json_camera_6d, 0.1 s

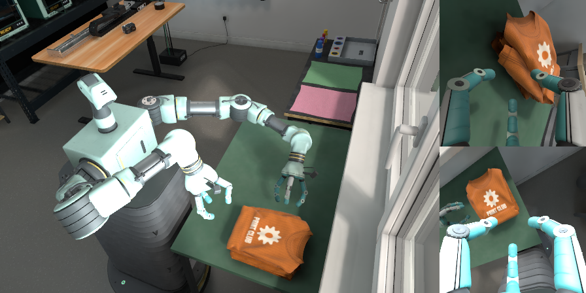R -13 173 971, 39 75 53, -92 39 12, 60, tips 0 -38 146, 33 19 146, -33 19 147. L 256 205 1233, -23 97 -10, -29 -16 -94, 70, tips 0 43 147, 37 -21 146, -37 -22 146. Base. Camera 1094, -9 -73 -68
{"right": {"position": [-0.013, 0.173, 0.971], "rotation": [0.117, 0.535, -0.837, -0.915, 0.385, 0.119], "gripper": 0.060, "thumb": [0.000, -0.038, 0.146], "index": [0.033, 0.019, 0.146], "middle": [-0.033, 0.019, 0.147]}, "left": {"position": [0.256, 0.205, 1.233], "rotation": [0.931, 0.188, -0.314, -0.286, -0.163, -0.944], "gripper": 0.070, "thumb": [0.000, 0.043, 0.147], "index": [0.037, -0.021, 0.146], "middle": [-0.037, -0.022, 0.146]}, "base": [0.000, 0.000, 0.000]}

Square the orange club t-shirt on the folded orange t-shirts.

{"right": {"position": [-0.013, 0.173, 0.971], "rotation": [0.117, 0.535, -0.837, -0.915, 0.385, 0.119], "gripper": 0.061, "thumb": [0.000, -0.038, 0.146], "index": [0.033, 0.019, 0.146], "middle": [-0.033, 0.019, 0.147]}, "left": {"position": [0.255, 0.222, 1.236], "rotation": [0.931, 0.190, -0.313, -0.275, -0.201, -0.940], "gripper": 0.070, "thumb": [0.000, 0.043, 0.147], "index": [0.037, -0.021, 0.146], "middle": [-0.037, -0.022, 0.146]}, "base": [0.000, 0.000, 0.000]}
